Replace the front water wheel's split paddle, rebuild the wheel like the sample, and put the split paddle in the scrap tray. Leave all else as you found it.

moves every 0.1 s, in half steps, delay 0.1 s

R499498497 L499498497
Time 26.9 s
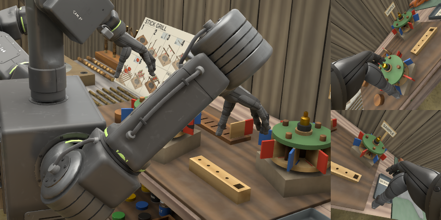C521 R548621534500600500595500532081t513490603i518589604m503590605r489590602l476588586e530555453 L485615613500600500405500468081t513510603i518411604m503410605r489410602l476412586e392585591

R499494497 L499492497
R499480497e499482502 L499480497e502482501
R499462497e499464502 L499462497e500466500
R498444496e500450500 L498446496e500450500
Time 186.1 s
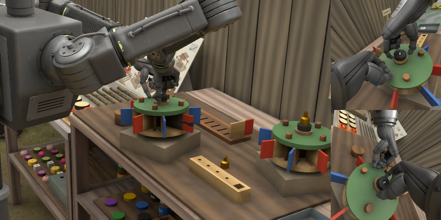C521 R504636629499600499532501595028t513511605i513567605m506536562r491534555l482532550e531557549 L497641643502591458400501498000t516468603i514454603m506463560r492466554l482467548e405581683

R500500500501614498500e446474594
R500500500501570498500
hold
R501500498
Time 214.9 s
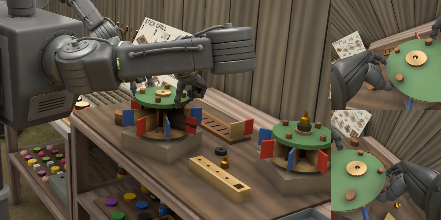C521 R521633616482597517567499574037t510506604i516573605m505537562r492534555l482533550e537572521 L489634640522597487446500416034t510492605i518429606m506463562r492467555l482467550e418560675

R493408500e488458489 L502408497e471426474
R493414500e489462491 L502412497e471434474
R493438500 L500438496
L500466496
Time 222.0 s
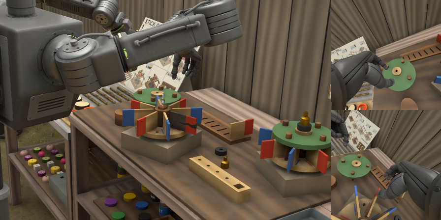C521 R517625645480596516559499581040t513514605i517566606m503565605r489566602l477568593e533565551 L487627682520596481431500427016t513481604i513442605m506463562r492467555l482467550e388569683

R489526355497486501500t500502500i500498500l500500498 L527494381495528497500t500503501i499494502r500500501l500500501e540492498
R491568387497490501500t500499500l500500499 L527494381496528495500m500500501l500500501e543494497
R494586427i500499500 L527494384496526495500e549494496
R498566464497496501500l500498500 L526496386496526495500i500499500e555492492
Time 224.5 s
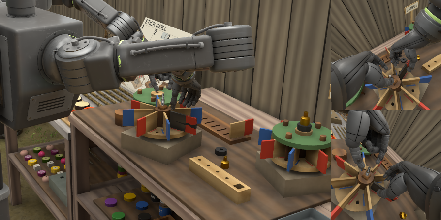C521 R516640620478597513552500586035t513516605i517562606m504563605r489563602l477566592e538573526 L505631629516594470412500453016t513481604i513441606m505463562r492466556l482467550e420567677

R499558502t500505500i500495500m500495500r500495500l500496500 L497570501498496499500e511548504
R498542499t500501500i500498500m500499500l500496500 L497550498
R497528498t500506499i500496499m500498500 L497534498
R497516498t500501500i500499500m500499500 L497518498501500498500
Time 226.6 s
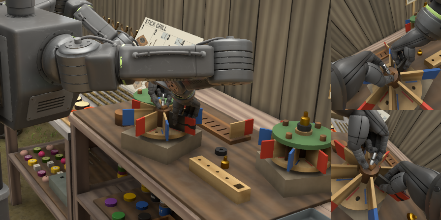C521 R516651620478597513550500587003t513530605i517546606m503545605r489543603l476543592e539581528 L505643629518594470413501451007t516475604i514447604m506463556r492466551l482467545e422578677

Rt504531482i499483491r501494497
Rt504531482i498482491m501491495l500499500
R500494500t504530483m502491495
R500490500m502490495e500486500
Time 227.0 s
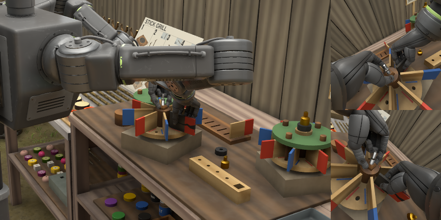C521 R516651620478597513549500587000t513532603i517546605m502544605r489541602l477542592e539581528 L505643629518594470413501451008t516476604i514447605m506463558r492465551l482466546e422578677

R500486500i499481490 Lm500500501r500500501l500500501
R498480499
R498476499
R498476499
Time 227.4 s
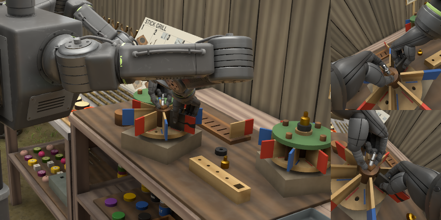C521 R516649620478597513549500587000t514532603i517546605m502543605r489541602l477541592e539579528 L505643629518594470413501451008t516476604i514447604m506463559r492465552l482467547e422577677

R500482500
hold
R500498500t501529484i499479490r501498500
hold
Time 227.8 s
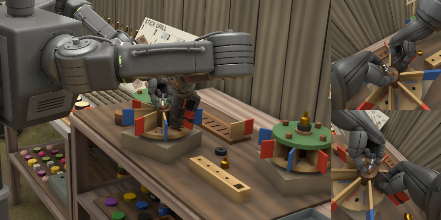C521 R516646620478597513550500587000t515533603i517546605m502542605r489539601l477541592e539578528 L505643629518594470413501451008t516476604i514447605m506463559r492465552l482467547e422578677

hold
R539492469t499524488i499483492m502493497 Lt499498500i500502500
R577486438500498500500t498521490i500484493m502494497 L498506499t501500500i500501500
R598486406501490494500t497518492i499486494m502495497r500499499e481502373 L498490496t500501500i500499500
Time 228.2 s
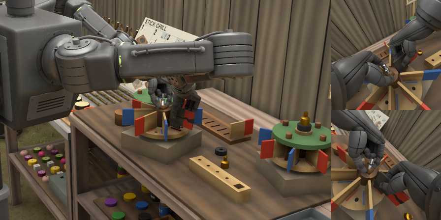C521 R517646619478597513549500587000t515533603i518547606m502543605r490539602l477541592e539577526 L505643629518594470413501451008t516476604i514447605m506463559r492465552l482467547e422578677

R590492388503478488500t497517493r500497498e469522365 L498468496t499502500i500498500
R572504375503464483500t497518493i494489495m500496498e457538358 L498448496t499502500i500497500
R559510370503456479500t498516493i496489495m499497498e447548363 L496436500502502501500t499502500
R552516366503450474500t499516494i497490496r501497499e437544376 L491442511503512502500t498502500i499497500m500500502r500500501l500500501
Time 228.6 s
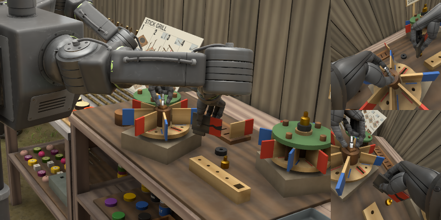C521 R533645601482598512540497592001t513531604i520545605m504543605r489541602l477541592e534580503 L505639629517594470413500451011t516478604i514445605m506463559r492465552l482467547e422575677

R552518366502450473500t499515494 L489452528506526501500t497502501i499497501r500500502
R556520366502450473500i499490496 L485468547511544502500m500500502r500501502l500501502
R559520373499448474500t499514495 L479484560512560503500t498501500m500500502r500500502l500500501
R560518384490438473500 L478492566515568502500t499501500i500499500r500500501l500500501
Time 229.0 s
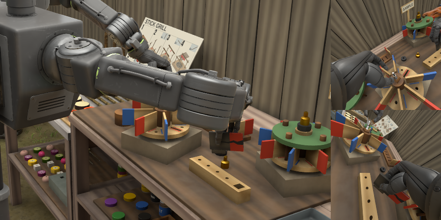C521 R543648578493599510512491599001t513531604i517546606m503543605r489540603l477541592e522587483 L503630632512595472407501463015t514480605i513441605m506463561r492466554l482467548e416567678

R556516398474426473500 L479496569516570500500
R556514410463420472500 L478498570516570500500
R558514416457416471500m501497499 L478498566516568500500l501500501
R561516415457416471500 L483500546511550502500
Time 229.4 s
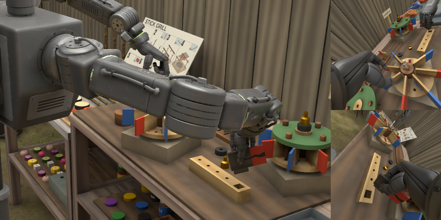C521 R554651559507600500472502596001t513531604i518546606m503543605r489540603l477541592e519588479 L500629644501598478400501502017t513481604i513440605m506463562r492466555l482467549e409566680

R562516416454416471500
R563516414454418471500
R564516412454418471500 L497498498
R566514413455416470500
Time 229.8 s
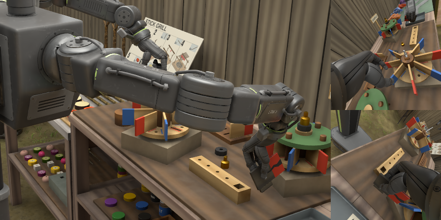C521 R566654543528595484433531568002t513531604i518546606m504543605r489540603l477541592e523587484 L498630650496598483403500524017t513481605i513440605m506463562r492466555l483467550e406571682

R566514413455416470500e510494515 Le501502498
R566514413453416469500e505496507
R566514413453418469500
R565516411455418470500
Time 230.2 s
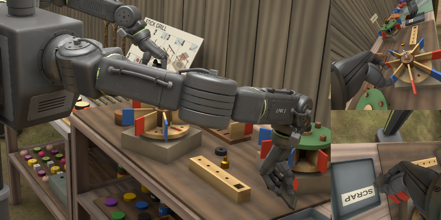C521 R578657528552583482419555519002t513531604i518546606m504543605r489540603l477541592e524586485 L498630650496598483403500524017t513481605i513440605m506463562r492466555l483467550e406571682

R562514416457422471500
R544508440469444478500
R524502470482470487500
Rt501514495
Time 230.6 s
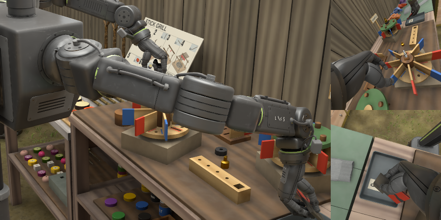C521 R589660514571570492431566471002t513531604i518546606m504543605r489540603l477541592e522588482 L498630650496598483403500524017t513481605i513440605m506463562r492466555l483467550e406571682

hold
R499496502
R497496501
hold
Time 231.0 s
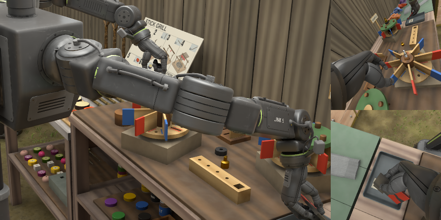C521 R590660513572569493434566465002t513531604i518546606m504543605r489540603l477541592e522588482 L498630650496598483403500524017t513481605i513440605m506463562r492466555l483467550e406571682

L496498500
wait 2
R499522495505502499500
R500544488513504498500
R499552486515506497500
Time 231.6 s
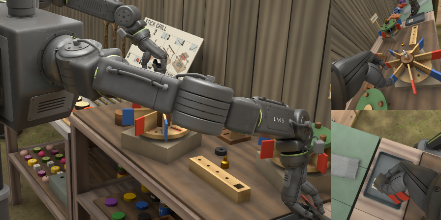C521 R590660513573568493434567466002t513531604i518546606m504543605r489540603l477541592e522588482 L498629650496598483403500524017t513481605i513440605m506463562r492466555l483467550e406571682

R498544487513506498500
R499532490508504498500
R498524492507502500500m500498499
R498514496
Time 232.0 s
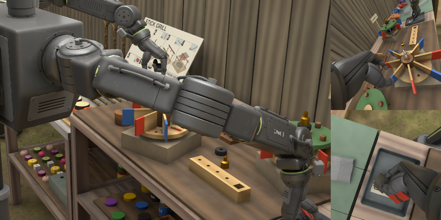C521 R591669511573568496434570473002t513531604i518546606m504543605r489540603l477541592e522589482 L498629650496598483403500524017t513481605i513440605m506463562r492466555l483467550e406571682

R497506498
hold
hold
hold
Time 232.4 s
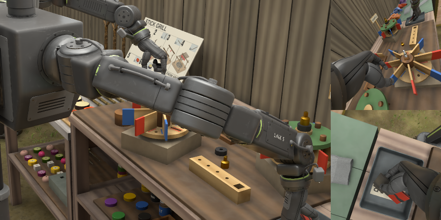C521 R591671510573568497433570475002t513531604i518546606m504544605r489540603l477541592e522589482 L498630650496598483403500524017t513481605i513440605m506463562r492466555l483467550e406571682

hold
hold
R496496502
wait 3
R498496499t500511496i499492496m500499499
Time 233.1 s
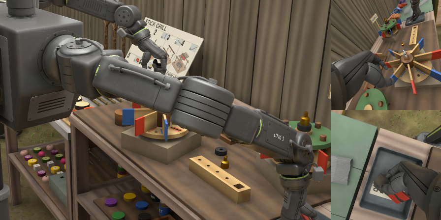C521 R591671510573568497433570475002t513531604i518546606m504544605r489540603l477541592e522589482 L498630650496598483403500524017t513481605i513440605m506463562r492466555l483467550e406571682

R496494500t500504499i500497499m500499500r500499500
R491492499t500499500i500501500m500501500r500501500l500501500
R483490497t500499500i500501500m500501500r500502500l500502500
R475490495t500498500i500502500m500502500r500502500l500503500
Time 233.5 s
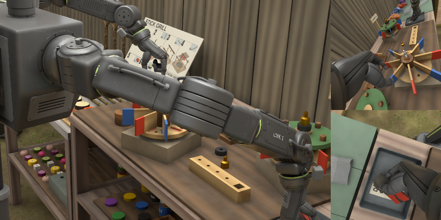C521 R590670510573568497433570475004t513529604i518547606m504544606r489541603l477541592e522589482 L498630650496598483403500524017t513481605i513440605m506463562r492466555l483467550e406571682

R467490493t500498500i500502500m500503500r500503500l500503500
R465490493t500495500i500507500m500507500r500507500l500506500
R465486493t500494500i500507500m500509500r500510499l500511500
R470466496t500497500r501509499l500510500
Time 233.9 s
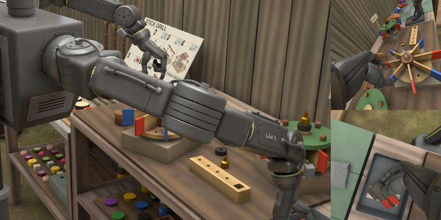C521 R585669509573568497434570475012t513526604i518551606m504549605r489546603l477546592e518590478 L498629650496598483403500524017t513481605i513440605m506463562r492466555l483467550e406571682

R476444502502504501500r500508500
R473436523509522508500l500505500
R465442549521542516500r500502500
R454458575532562525500
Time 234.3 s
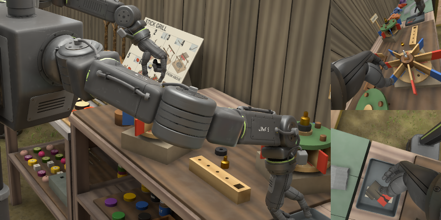C521 R580660511571570494431570482019t513524604i518555606m504555606r489556602l477556592e514590474 L498629650496598483403500524017t513481605i513440605m506463562r492466555l483467550e406571682

R448470595538574531500
R443476603541582533500
R440478604542584536500
R441480602545586535500
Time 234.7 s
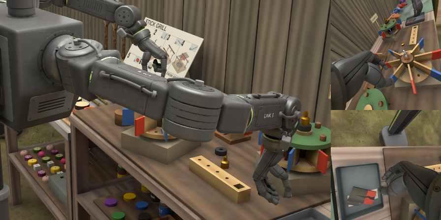C521 R571656526553583484422556529019t513524604i518555606m504555606r489555602l477557592e518589477 L498630650496598483403500524017t513481605i513440605m506463562r492466555l483467550e406571682

R441480602545586535500
R439482601545586535500
R441480602545586535500
R445482600546586536500
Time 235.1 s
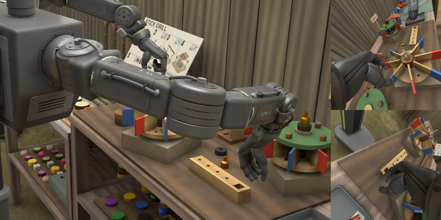C521 R561653544527595486441528576019t513524604i518555606m504555606r489555602l477557592e519588479 L498629650496598483403500524017t513481605i513440605m506463562r492466555l483467550e406571682

R451480601545582535500
R460478606539570532500
R466474615531552527500
R476468629518516517500
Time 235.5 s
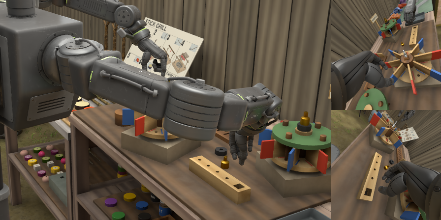C521 R552650562505600503479498598019t513524604i518555606m504555606r489555602l477557592e518588478 L498629650496598483403500524017t513481605i513440605m506463562r492466555l483467550e406571682

R487464643503482506500
R501460651495458501500e587466645
R509460653490450497500
R515464654491452495500
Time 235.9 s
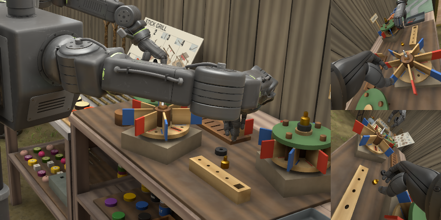C521 R551644586499600505470495595019t513524604i518555606m504555606r489555602l477557592e529585493 L498630650496598483403500524017t513481605i513440605m506463562r492466555l483467550e406571682

R516476652494456494500
R519492652501466491500
R522510651504476489500e509510669
R524524647508484486500
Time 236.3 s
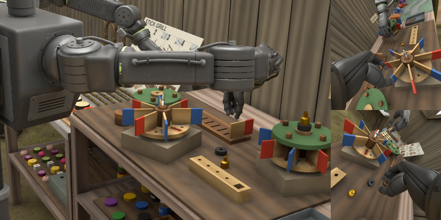C521 R555640613501600501447500585019t513524604i518555606m504555606r489555602l477557592e539582524 L498630650496598483403500524017t513481605i513440605m506463562r492466555l483467550e406571682

R526534644509488484500
R526546635511490485500
R522556619510492487500
R513546577
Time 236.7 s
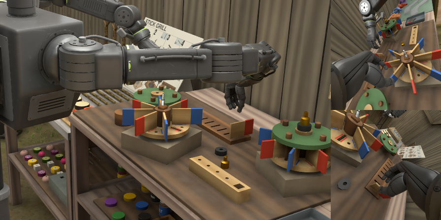C521 R559646638508599506440500580019t513524604i518555606m504555606r489555602l477557592e536588552 L498630650496598483403500524017t513481605i513440605m506463562r492466555l483467550e406571682

hold
hold
hold
hold
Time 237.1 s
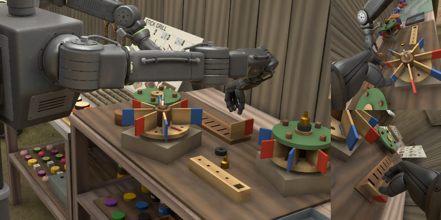C521 R561651645510599508439500579019t513524604i518555606m504555606r489555602l477557592e531593565 L498629651496598483403500524017t513481605i513440605m506463562r492466555l483467550e406571682

R499500497501500498500
hold
R499516495t500497500i500502500m500503500r500503500l500502500
R503546488500498500500
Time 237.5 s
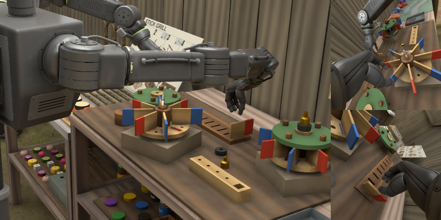C521 R561651645511599509439500579019t513524604i518555606m504555606r489556602l477557592e531594565 L498630651496598483403500524017t513481605i513440605m506463562r492466555l483467550e406571682

R504566486500496500500r500502500
R502566489
R499552495
R498538496
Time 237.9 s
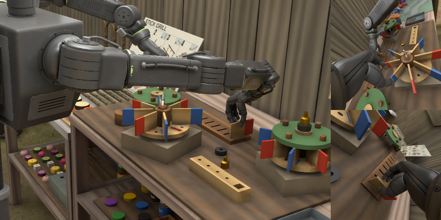C521 R562661644511599509438500578024t513521604i518557606m503558606r489558602l477559592e529599567 L498630650496598483403500524017t513481605i513440605m506463562r492466555l483467550e406571682

R496524495
hold
hold
hold
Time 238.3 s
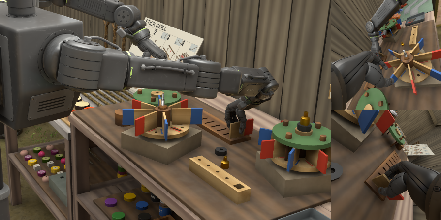C521 R562666644511599509438500578024t513521604i518557606m503558606r489558602l477559592e526603570 L498630651496598483403500524017t513481605i513440605m506463562r492466555l483467550e406571682

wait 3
R496496495
hold
R497498494
hold
R496498495
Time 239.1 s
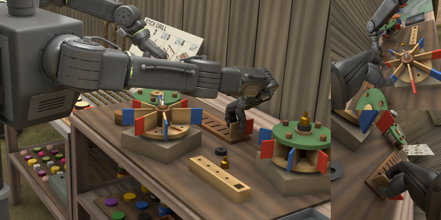C521 R562666644511599509438500578024t513521604i518557606m503558606r489558602l477559592e527603569 L498630650496598483403500524017t513481605i513440605m506463562r492466555l483467550e406571682

hold
Rt500503500i500496500m500496500r500497500l500497500
Rt500505500i500494500m500494500r500495500l500495500
Rt500505500i500494500l500495500
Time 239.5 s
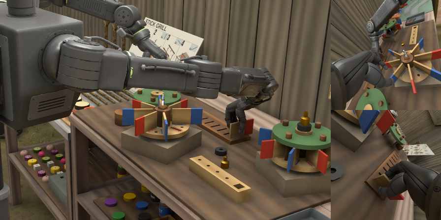C521 R562666643511599509438500578021t513522604i518555606m503556606r489557602l477558592e527603569 L498630650496598483403500524017t513481605i513440605m506463562r492466555l483467550e406571682

Rt500504500i500493500m500494500r500495500l500494500
Rt500504500i500493500m500494500r500495500l500494500
Rt500504500i500493499m500494499r500495500l500494500
Rt500504500i500493499m500494499r500495500l500494500
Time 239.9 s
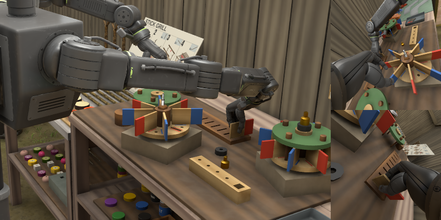C521 R562666643511599509438500578008t513527604i518547606m503548606r489550602l477550592e527603569 L498630650496598483403500524017t513481605i513440605m506463562r492466555l483467550e406571682

Rt500504500i500496500m500494500r500495500l500494499
Rt500504499i499497499m500500499r500492500l500494499
Rt500509497i499495497m500500499
Rt501514495i499493496m500499498
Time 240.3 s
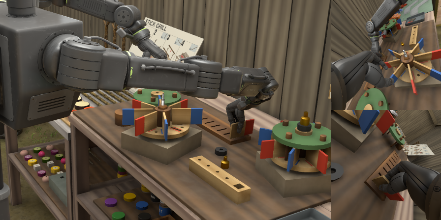C521 R562666643511599509438500578003t513528605i518544606m503544605r489543602l476543591e527603569 L498629650496598483403500524017t513481605i513440605m506463562r492466555l483467550e406571682

hold
Rt501515495i499490496m500496499r501497499l501498500
R496490495
R496482495
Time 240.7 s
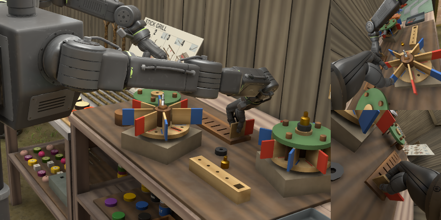C521 R562666643511599509438500578002t513530604i517545606m503544604r489542603l477541591e527603569 L498630651496598483403500524017t513481605i513440605m506463562r492466555l483467550e406571682

R496470495
R498464496
R498470496e506480497
hold
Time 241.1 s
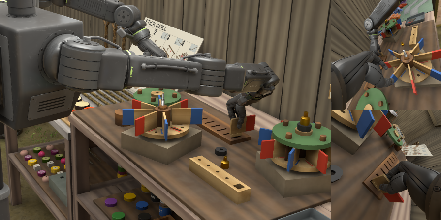C521 R562661643511599509438500578001t513530604i516545606m503543604r490541603l477540591e529601567 L498630650496598483403500524017t513481605i513440605m506463562r492466555l483467550e406571682

hold
hold
hold
R490448494500514500500
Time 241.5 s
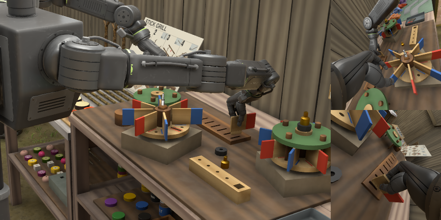C521 R562660643511599509438500578001t513530604i516545606m503543604r490540603l477540591e529599566 L498630651496598483403500524017t513481605i513440605m506463562r492466555l483467550e406571682

R479398488500530500500
R464362479500542500500e546388400 Le503500499
R448364470500550500500e531378407
R431392463499558502500e512374415
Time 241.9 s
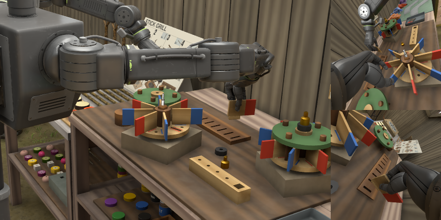C521 R559644641513599506452501588001t514530604i516545606m503543604r490540602l477540591e535588555 L498629650496598483403500524017t513481605i513440605m506463562r492466555l483467550e406571682

R417424457499566502500e495372428
R401458448499570502500e483380446
R391482442499570502500t499514495r500499499e477402459
R381494438498570503500e487446467
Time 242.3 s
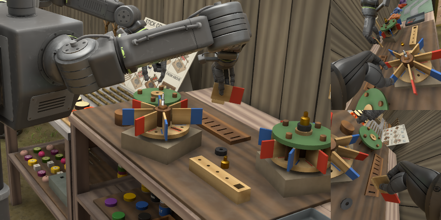C521 R545632634515599500489502599001t514530604i516545606m503543604r490540602l477540591e536566542 L498630650496598483403500524017t513481605i513440605m506463562r492466555l483467550e406571682

R376498438498572503500e500490477
R382504441499574502500e505510496
R392514447500570500500e502514524
R420534463501552498500e500514539
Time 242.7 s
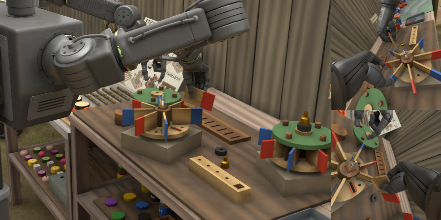C521 R524632623512599493531503595001t514530604i516545606m503543604r490541602l477540591e534559536 L498629650496598483403500524017t513481605i513440605m506463562r492466555l483467550e406571682

R451552481
R475556495
R489550498499502502500t498514495r500499500
R496538500
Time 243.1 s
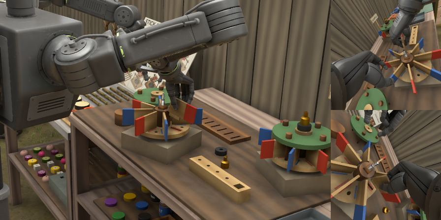C521 R515641620511599492547502588001t514530604i516545606m503543604r490541602l477540591e535563543 L498630651496598483403500524017t513481605i513440605m506463562r492466555l483467550e406571682

R496530500
R496518500
hold
hold
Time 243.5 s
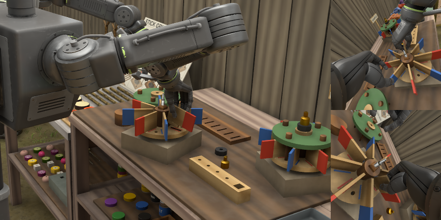C521 R515646620511599492547502588001t513530604i516545606m503543605r489541603l477540591e535567545 L498629650496598483403500524017t513481605i513440605m506463562r492466555l483467550e406571682

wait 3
R500500500
R502500501
Rt497513495
hold
hold
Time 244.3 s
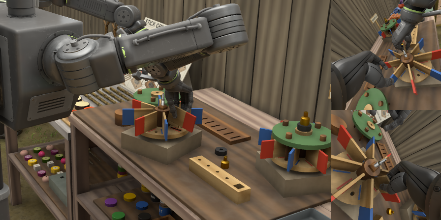C521 R515646620511599492547502588001t513530604i516544606m503543605r489541603l477540591e535567545 L498630650496598483403500524017t513481605i513440605m506463562r492466555l483467550e406571682

R499506497498500499500
R500512500497500498500
R500516500
R500514500
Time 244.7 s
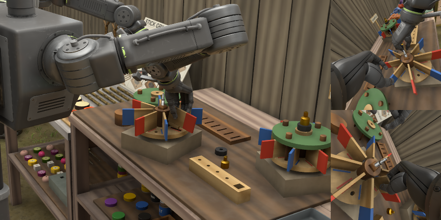C521 R515647620511599491547503588001t513530604i516544606m503543605r489541603l477540591e535568546 L498629650496598483403500524017t513481605i513440605m506463562r492466555l483467550e406571682

R498512499
R499510497
R499508497
hold
